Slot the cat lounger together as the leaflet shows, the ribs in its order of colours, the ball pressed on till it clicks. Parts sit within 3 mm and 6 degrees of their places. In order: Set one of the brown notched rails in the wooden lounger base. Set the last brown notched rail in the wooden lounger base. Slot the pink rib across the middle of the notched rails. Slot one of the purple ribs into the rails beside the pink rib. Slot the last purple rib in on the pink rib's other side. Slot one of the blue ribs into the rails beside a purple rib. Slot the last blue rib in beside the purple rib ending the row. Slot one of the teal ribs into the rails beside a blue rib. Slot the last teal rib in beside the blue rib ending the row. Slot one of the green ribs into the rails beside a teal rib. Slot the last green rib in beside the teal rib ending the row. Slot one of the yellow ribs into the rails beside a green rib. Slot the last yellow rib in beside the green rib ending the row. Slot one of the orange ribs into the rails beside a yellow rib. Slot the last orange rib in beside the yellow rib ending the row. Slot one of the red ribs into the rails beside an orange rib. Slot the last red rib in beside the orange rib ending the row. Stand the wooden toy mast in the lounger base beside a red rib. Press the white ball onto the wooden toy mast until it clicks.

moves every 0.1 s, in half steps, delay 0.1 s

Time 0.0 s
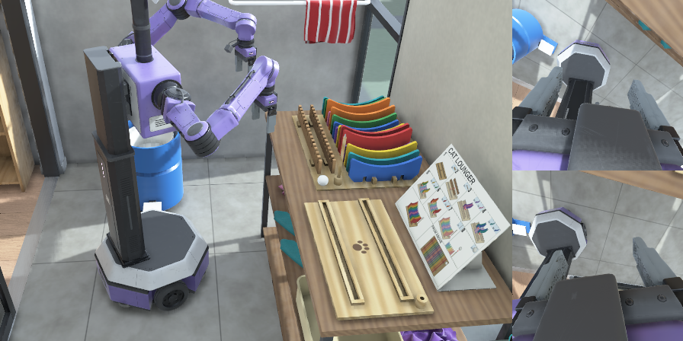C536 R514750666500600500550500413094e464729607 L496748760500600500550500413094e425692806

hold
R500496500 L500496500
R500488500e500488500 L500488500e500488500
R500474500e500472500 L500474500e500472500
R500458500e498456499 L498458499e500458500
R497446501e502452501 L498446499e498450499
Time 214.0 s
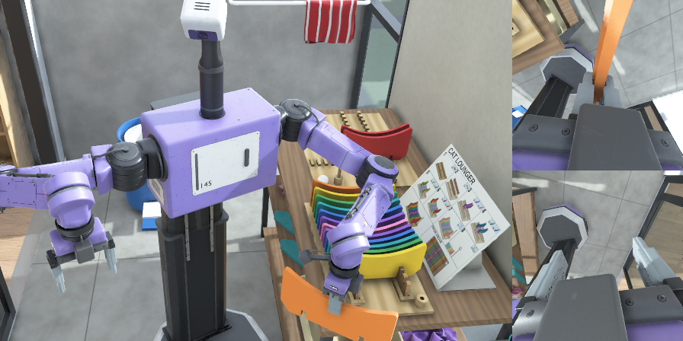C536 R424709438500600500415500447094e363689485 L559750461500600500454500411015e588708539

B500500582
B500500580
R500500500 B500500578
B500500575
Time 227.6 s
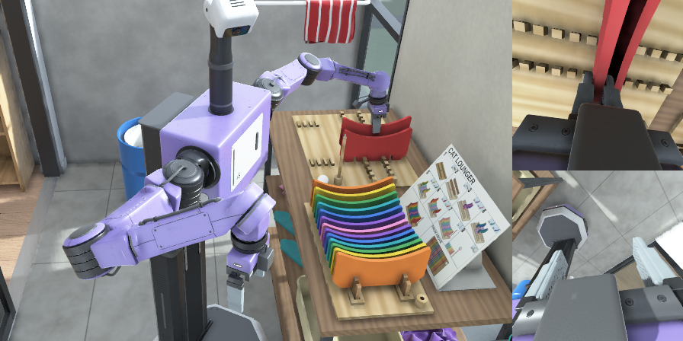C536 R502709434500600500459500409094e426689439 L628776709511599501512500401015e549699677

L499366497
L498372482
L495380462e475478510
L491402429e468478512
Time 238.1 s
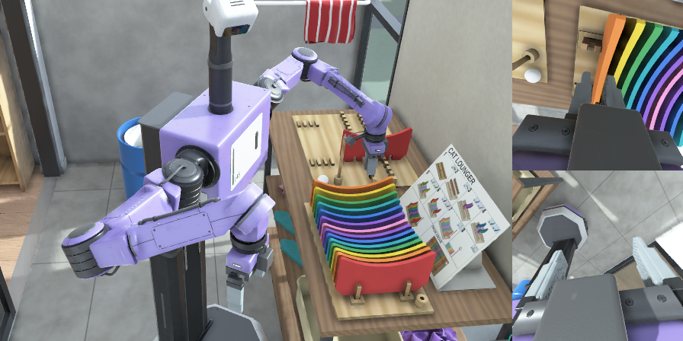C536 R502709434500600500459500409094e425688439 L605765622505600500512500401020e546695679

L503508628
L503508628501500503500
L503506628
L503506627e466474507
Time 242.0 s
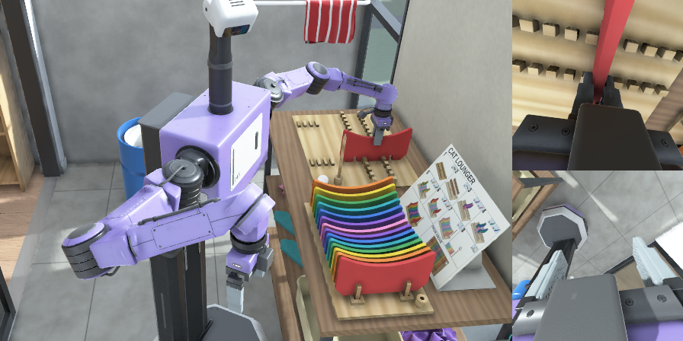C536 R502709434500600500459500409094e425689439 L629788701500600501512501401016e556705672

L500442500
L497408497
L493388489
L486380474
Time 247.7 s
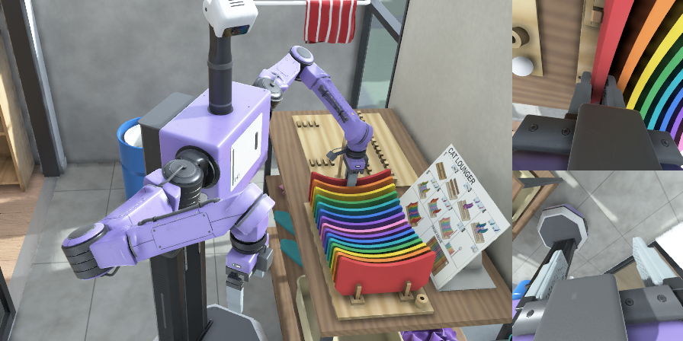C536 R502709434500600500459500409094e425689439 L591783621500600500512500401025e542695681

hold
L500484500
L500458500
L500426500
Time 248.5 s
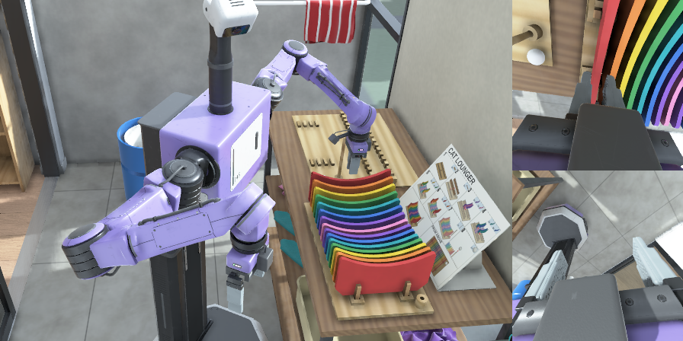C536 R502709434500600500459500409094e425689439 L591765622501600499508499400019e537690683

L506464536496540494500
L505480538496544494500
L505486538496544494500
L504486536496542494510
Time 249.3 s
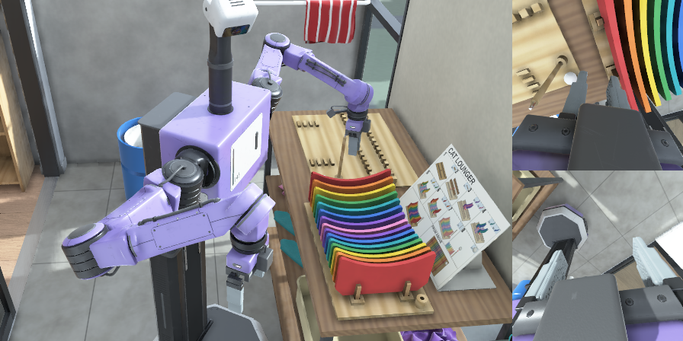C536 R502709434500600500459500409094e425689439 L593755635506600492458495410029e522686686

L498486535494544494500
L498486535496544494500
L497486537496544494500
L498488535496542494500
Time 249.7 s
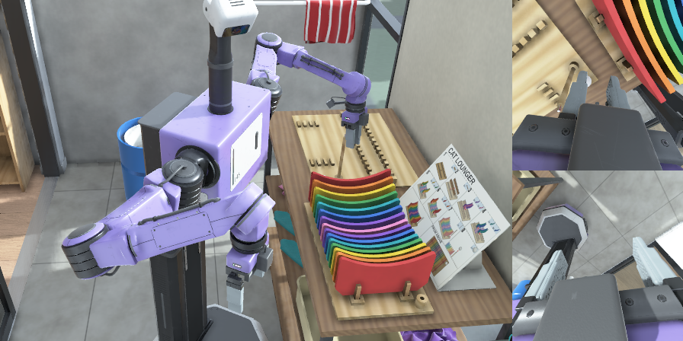C536 R502709434500600500459500409094e425689439 L592752642507599487435495425029e515686687

L497490537496542494500
L495490537496542494500
L493492538496544494500
L492494535496542494500
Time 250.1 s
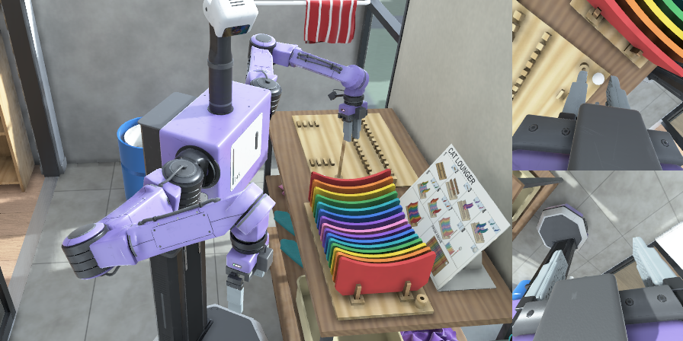C536 R502709434500600500459500409094e425689439 L592751648506598482417495445029e510687687

L492494535496542494500
L492496535496542494500
L492496535494542494500
L492496533496538494500
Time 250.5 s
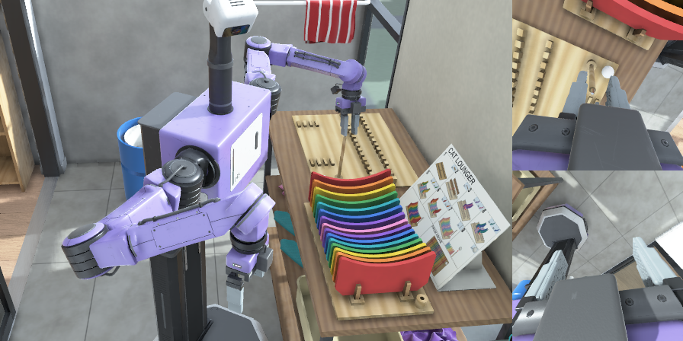C536 R502709434500600500459500409094e425689439 L590750655505597478405498469029e507689687

L494498528498532495500
L496498518499522497500
hold
hold
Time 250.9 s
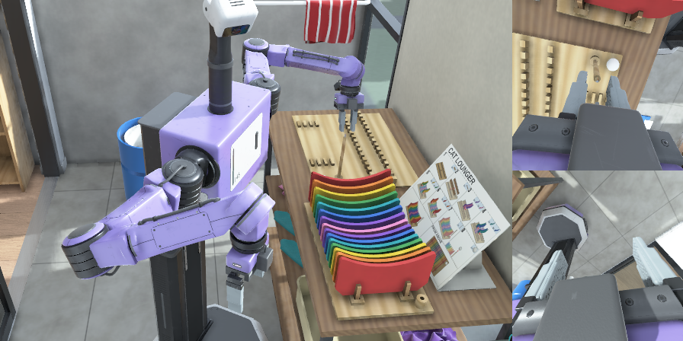C536 R502709434500600500459500409094e425689439 L589749659503597475401500487029e505691687

L500500500500500500500
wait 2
L498510499
L498520499498500499500
L496536499
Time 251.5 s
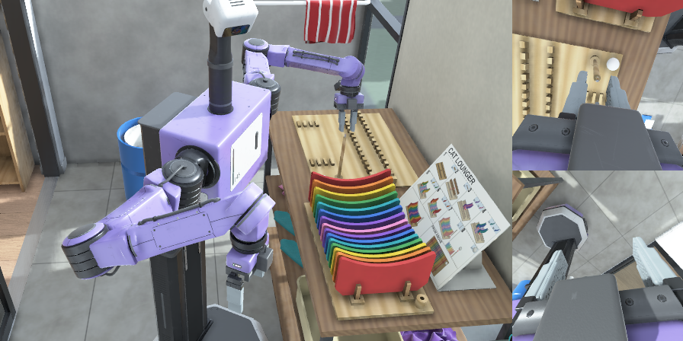C536 R502709434500600500459500409094e425689439 L589750659503597475401500488029e505691687

L497546501
L499558502
L500564500
L500560500
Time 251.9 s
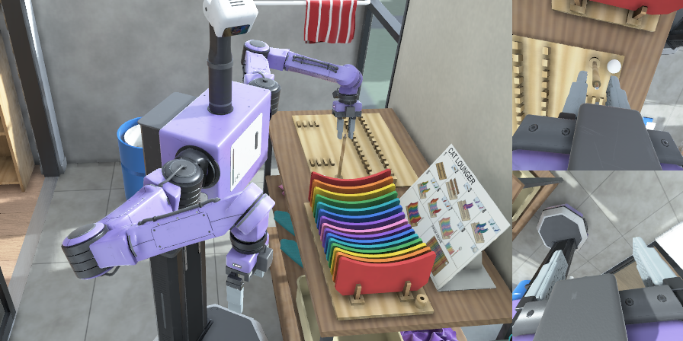C536 R502709434500600500459500409094e425689439 L589759659503596474401500488029e505693687

L500548500
L500528500
hold
hold
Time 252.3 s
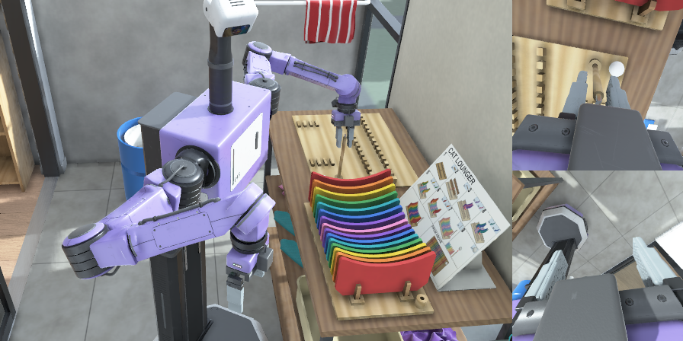C536 R502709434500600500459500409094e425689439 L589767659503596474401500488029e506694687

hold
L500500500500500500477
hold
hold
hold
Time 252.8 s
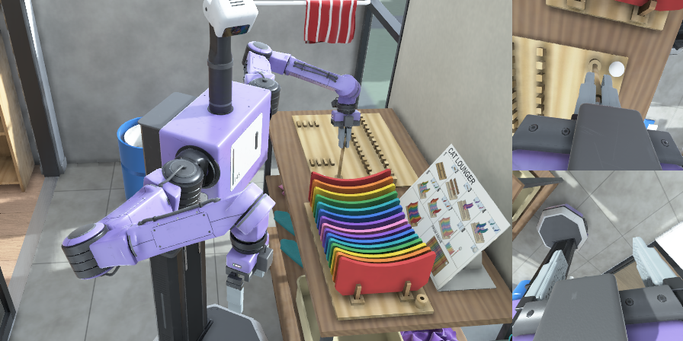C536 R502709434500600500459500409094e425689439 L589767659503596474401500488011e506694687

L500484500
L500458500
L501422498
L501394496
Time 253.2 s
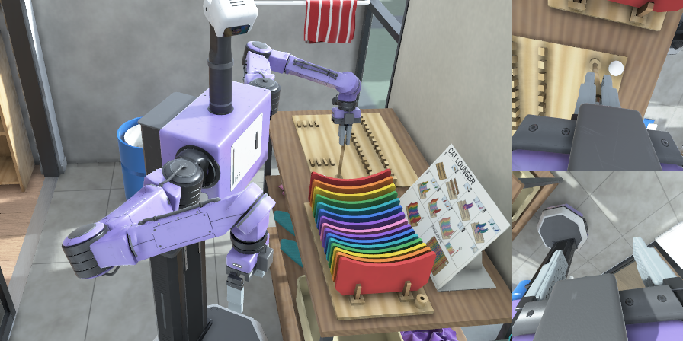C536 R502709434500600500459500409094e425689439 L589762659503596474401500488011e506694687

L506384479
L514392450
L523410419
L531428396
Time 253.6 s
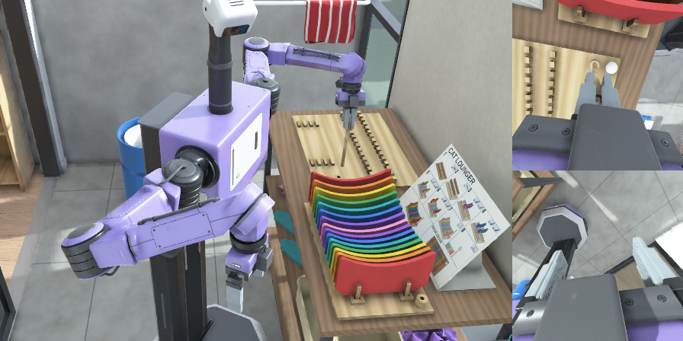C536 R502709434500600500459500409094e425689439 L590743654503597474401500488011e506690687

L534444382
L535452379
L533458378
L534460376
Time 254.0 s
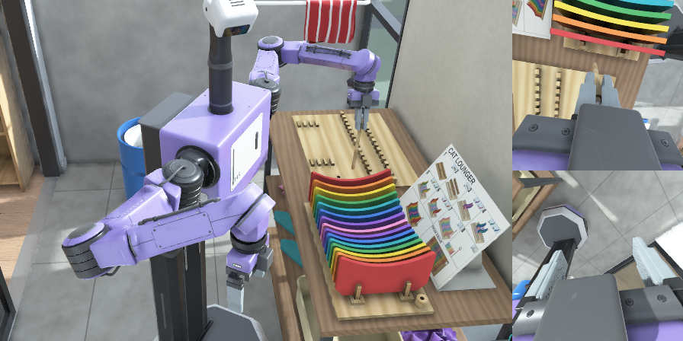C536 R502709434500600500459500409094e425689439 L596732633503597474401500488011e519689687

L534468374
L536474375
L537480373
L537484373
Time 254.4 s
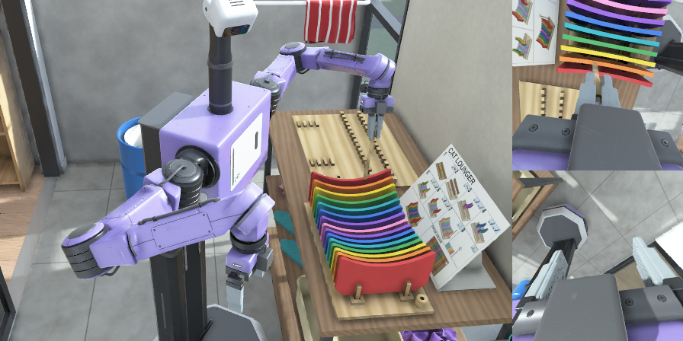C536 R502709434500600500459500409094e425689439 L602727611503597474401499488011e539691682

L535488372
L535488372
L535488372e596516409
L537490373e591512399
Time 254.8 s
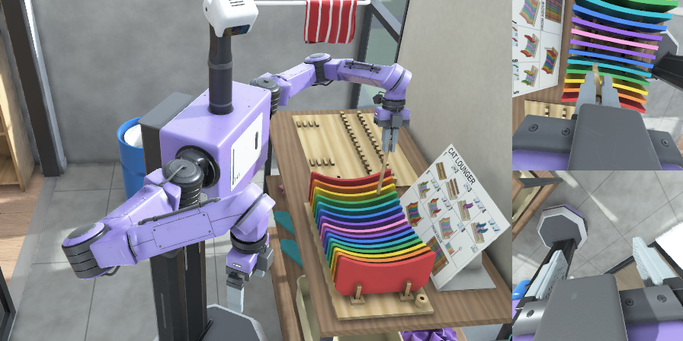C536 R502709434500600500459500409094e425689439 L609724587502597474401499488011e559695670

L537490373e580510395
L537490373e571502390
L537488373e559498387
L537488373e551492382
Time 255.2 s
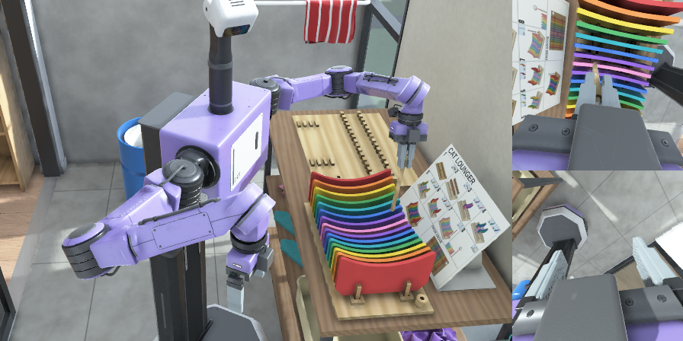C536 R502709434500600500459500409094e425689439 L615722564502597474401499488011e575696651

L537490373e541490379
L537490373e530488375
L539494374e519488369
L539502374e509486367
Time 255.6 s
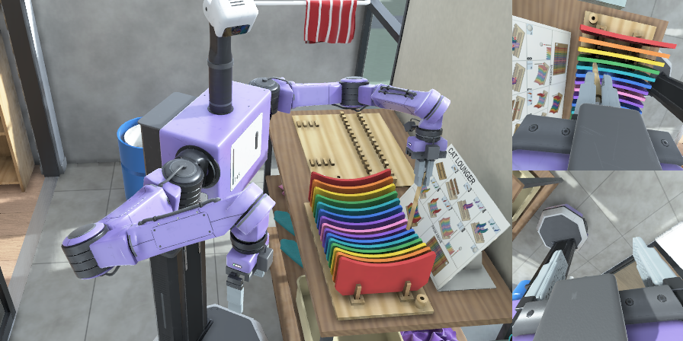C536 R502709434500600500459500409094e425689439 L622720541502597474401499488011e583695628

L538514376e497490365
L537528379e485494363
L532556399e480508384
L524586428e482526419
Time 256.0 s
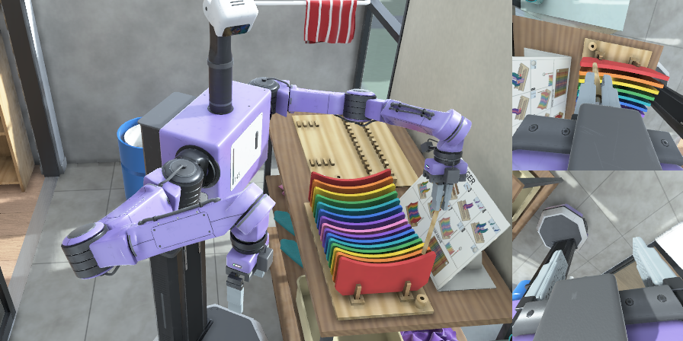C536 R502710434500600500459500409094e425688439 L628723518502597474401499488011e583692603

L517612459e488544464
L511628487e497556490
L508620501e497560503
L504602506
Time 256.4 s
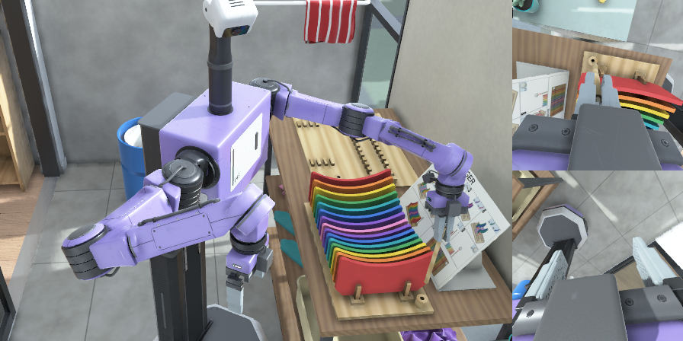C536 R502709434500600500459500409094e425689439 L630743510503597474401499488011e580699592

L501568503
L501536503
hold
L501502503
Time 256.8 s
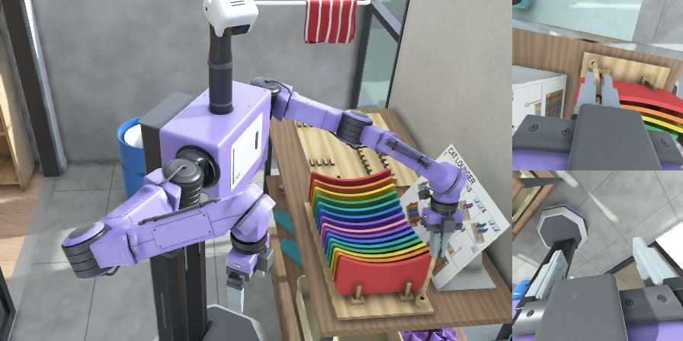C536 R502710434500600500459500409094e425688439 L631755510503596474401500488011e580706592

hold
hold
L502506501
L502512501
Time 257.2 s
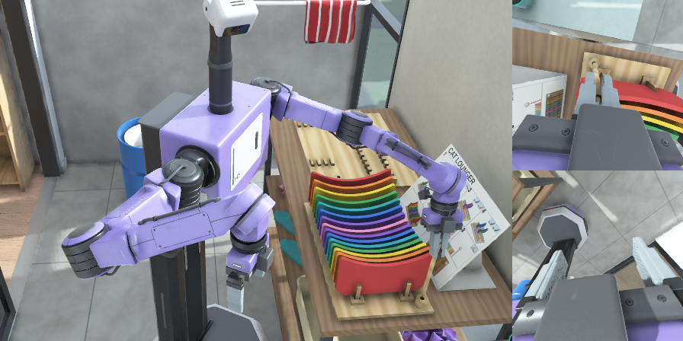C536 R502709434500600500459500409094e425688439 L631755510503596474401500488011e580706593

L501518503
L499520502
L499522502
L500522500
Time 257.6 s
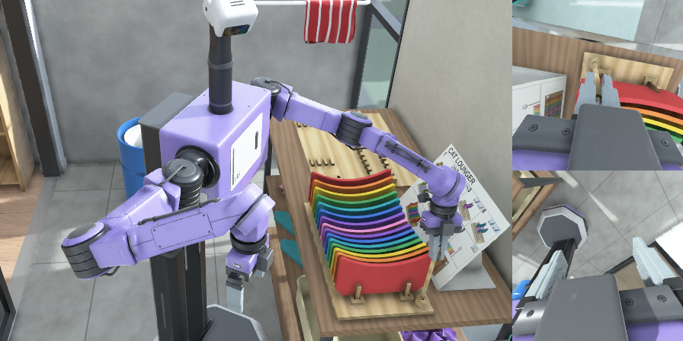C536 R502709434500600500459500409094e425688439 L631758511503596474401500488011e579707592

L500528500
L500534500
L500536500
L500534500
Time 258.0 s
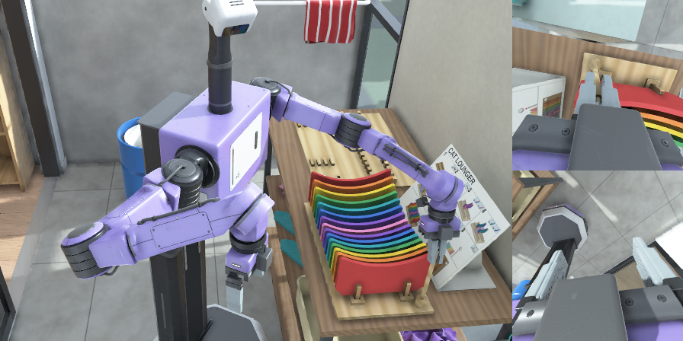C536 R502709434500600500459500409094e425688439 L631762511503596474401500488011e579708592

L500524500
hold
hold
hold
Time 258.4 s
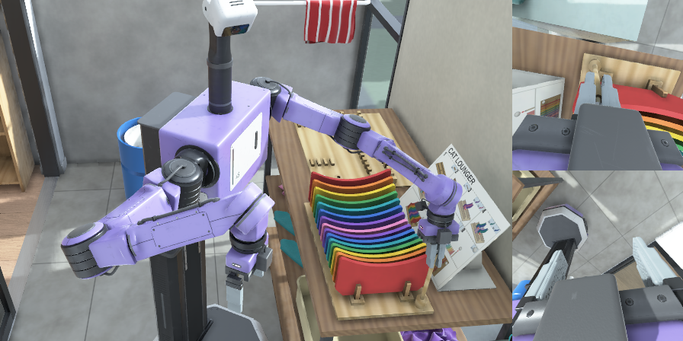C536 R502709434500600500459500409094e425688439 L631765510504596474401500488011e579709592

hold
L502508501502500501519
hold
L500504500
hold
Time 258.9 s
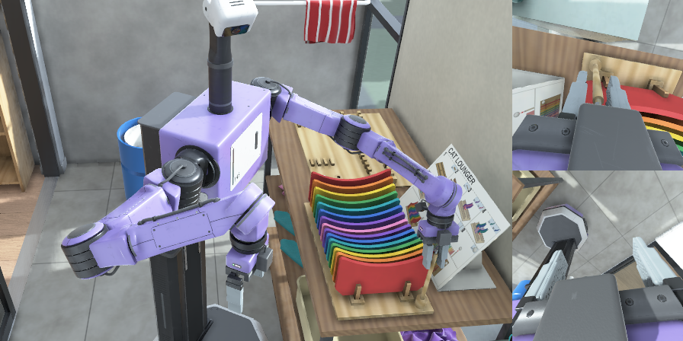C536 R502709434500600500459500409094e425688439 L631766511503597474401500488030e578710591

L499484502
L500458500e503488503
L502424501e507474505
L500396500e509458505
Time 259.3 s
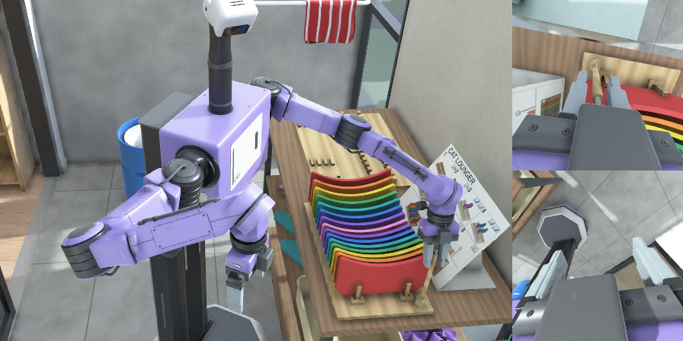C536 R502709434500600500459500409094e425688439 L631763511503597474401500488030e579709592

L491392518499506502500e515458524
L479410548500516500500e521474561
L468448582500524500500e522500599
L460488605500532500500e516518622
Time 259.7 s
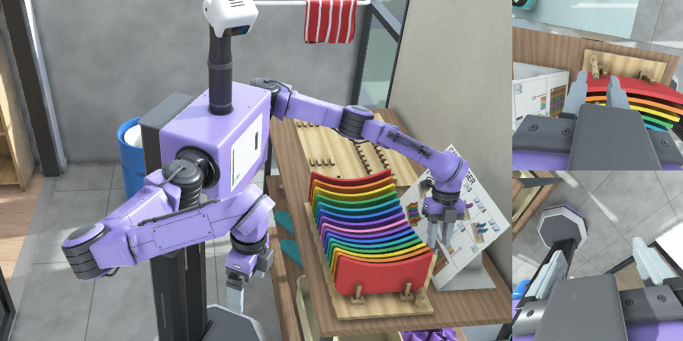C536 R502710434500600500459500409094e425689439 L630745513502597474400500492030e581702597

L456516618499536502500e505530629
L452530621501538503500e493534627
L450532620501538503500
L449532620501538503500
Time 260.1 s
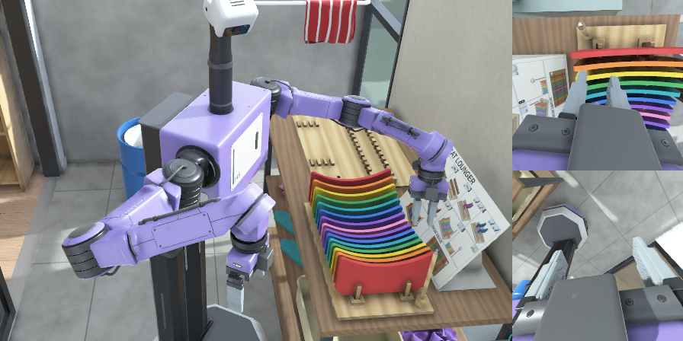C536 R502709434500600500459500409094e425689439 L622745533498596474401501512030e583707620

L450532620501538503500
L450532622501536503500e461512609
L450532622501536503500e454508605
L450532622502538501500e446502602
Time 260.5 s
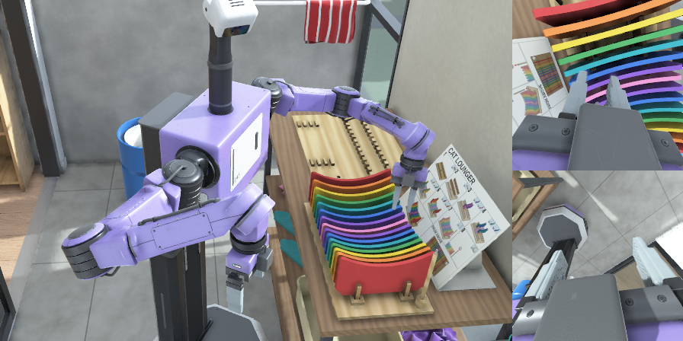C536 R502709434500600500459500409094e425689439 L614750555492596475406501535030e578709641

L450532620502538501500e441492598
L450532620502538501500e437484592
L452532623501538503500
L452532623501538503500
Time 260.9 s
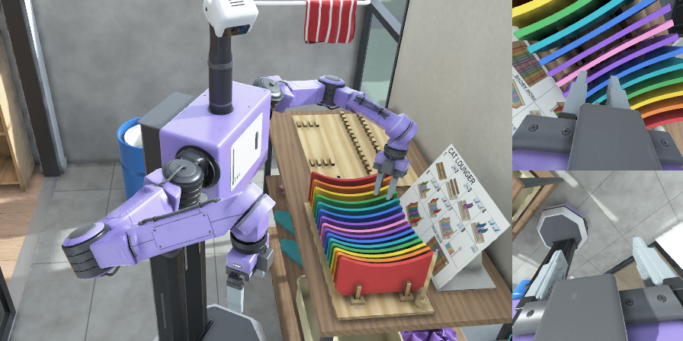C536 R502709434500600500459500409094e425689439 L605756576487597478417501555030e567709659

L452532623501538503500
L452532623502538501500
L452530623500538500532
L452530621500536500500
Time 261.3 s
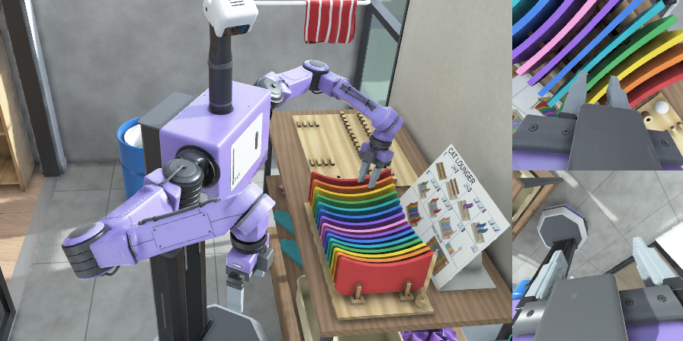C536 R502709434500600500459500409094e425689439 L596762598482597482432500573030e554701673

L452530621501536503500
L452530621502536501500
L453536619502536501500
L454544615500536500500e444450514
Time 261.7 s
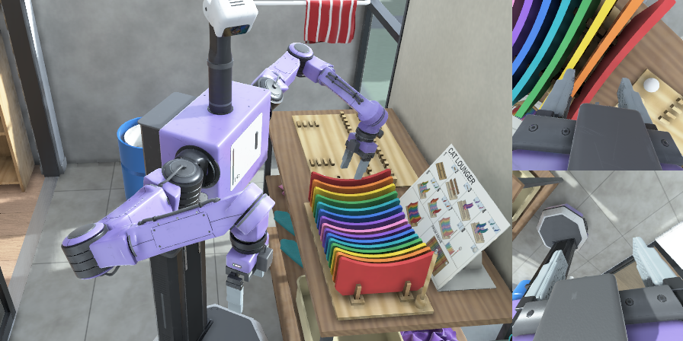C536 R502709434500600500459500409094e425689439 L588767620478597487450500587062e540690682

L458554610500534500500
L460568605502532501500
L465578598502530501500
L465586592502528501500
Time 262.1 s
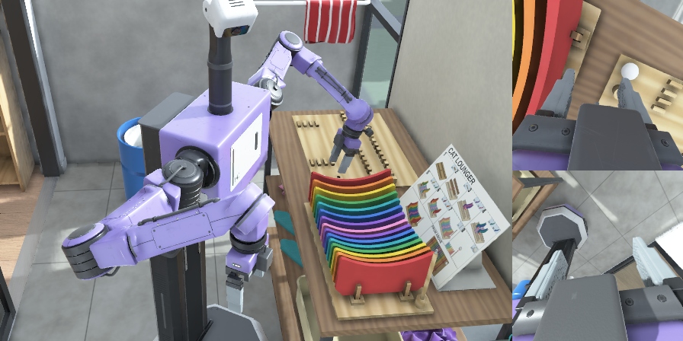C536 R502709434500600500460500409094e425689439 L580776641476597492470500595062e531683684

L471580581500524500500
L474566565500520500500
L483544543500514500500
L492522523
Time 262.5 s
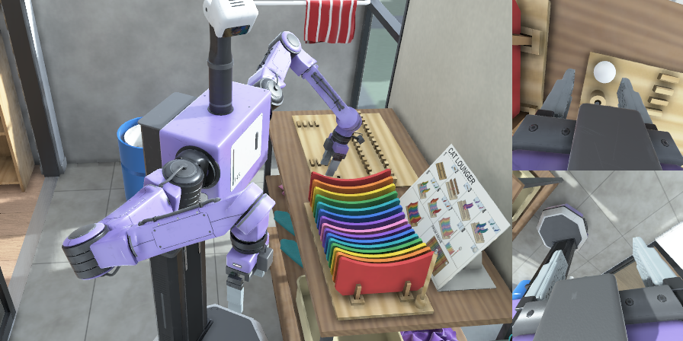C536 R502709434500600500459500409094e425689439 L574791656474596496485500599062e530684684

hold
L500500500
hold
hold
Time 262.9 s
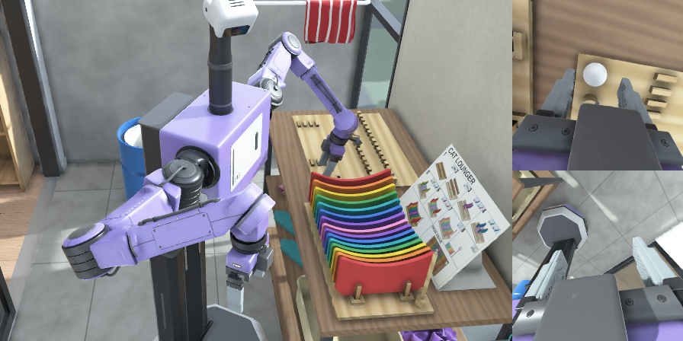C536 R502709434500600500459500409094e425689439 L573794659474597497488500599062e530684684

hold
hold
hold
L499500497
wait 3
